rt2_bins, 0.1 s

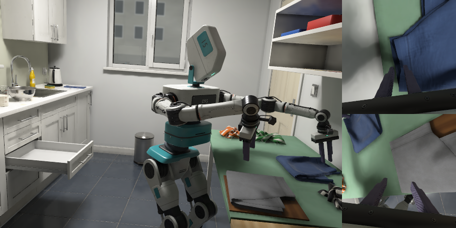R 536 -119 970, -19 46 -87, 25 -83 -49, 70. L 663 490 848, 17 20 -96, -64 -72 -26, 28. Base. Camera 1149 -1155 1353, -73 66 -20, 66 75 7

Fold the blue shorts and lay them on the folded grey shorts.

0 128 128 128 128 128 128 115 127 127 138 129 127 128 199 128 128 128
